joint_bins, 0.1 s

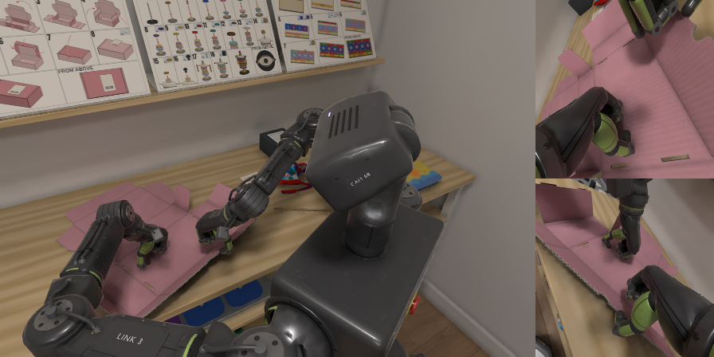R joints 99 30 -107 128 49 -74 94, 412 -36 796, 3 2 -100, 97 23 3, 11, tips 16 14 108, 20 37 69, 6 44 74, -10 41 66, -21 39 60. L joints 81 25 -87 75 95 -63 -31, 539 59 744, -3 17 -98, -22 96 18, 7, tips 13 -19 106, 20 -37 68, 6 -44 74, -10 -40 66, -22 -39 60. Torso joints 261. Base. Camera -79 387 1466, 49 -66 -57, -79 -61 2

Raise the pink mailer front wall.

128 128 128 126 131 128 126 24 128 128 128 128 128 128 128 128 128 128 128 128 128 128 128 128 128 128 128 128 128 128 23 128 128 128 128 128 128 128 128 128 128 128 128 128 128 128 128 128 128 128
